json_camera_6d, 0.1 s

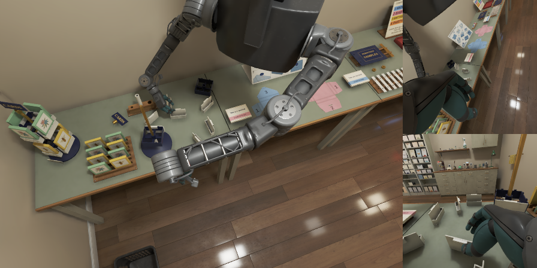R -179 -166 1474, 60 32 73, 11 88 -47, 32, tips 15 23 125, 24 71 125, 6 71 125, -10 40 66. L -56 153 846, -8 68 73, -35 66 -66, 23, tips 15 -28 125, 24 -66 126, 6 -66 125, -10 -40 66. Base. Camera 1311, -1 -47 -88
{"right": {"position": [-0.179, -0.166, 1.474], "rotation": [0.792, -0.357, -0.495, 0.105, 0.878, -0.466], "gripper": 0.032, "thumb": [0.015, 0.023, 0.125], "index": [0.024, 0.071, 0.125], "middle": [0.006, 0.071, 0.125], "ring": [-0.010, 0.040, 0.066]}, "left": {"position": [-0.056, 0.153, 0.846], "rotation": [0.933, 0.308, -0.183, -0.349, 0.664, -0.661], "gripper": 0.023, "thumb": [0.015, -0.028, 0.125], "index": [0.024, -0.066, 0.126], "middle": [0.006, -0.066, 0.125], "ring": [-0.010, -0.040, 0.066]}, "base": [0.000, 0.000, 0.000]}

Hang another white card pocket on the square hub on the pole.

{"right": {"position": [-0.172, -0.161, 1.481], "rotation": [0.792, -0.357, -0.495, 0.105, 0.878, -0.466], "gripper": 0.022, "thumb": [0.015, 0.029, 0.125], "index": [0.024, 0.066, 0.125], "middle": [0.006, 0.066, 0.125], "ring": [-0.010, 0.041, 0.066]}, "left": {"position": [-0.056, 0.153, 0.846], "rotation": [0.933, 0.308, -0.183, -0.349, 0.664, -0.661], "gripper": 0.023, "thumb": [0.015, -0.028, 0.125], "index": [0.024, -0.066, 0.126], "middle": [0.006, -0.066, 0.125], "ring": [-0.010, -0.040, 0.066]}, "base": [0.000, 0.000, 0.000]}
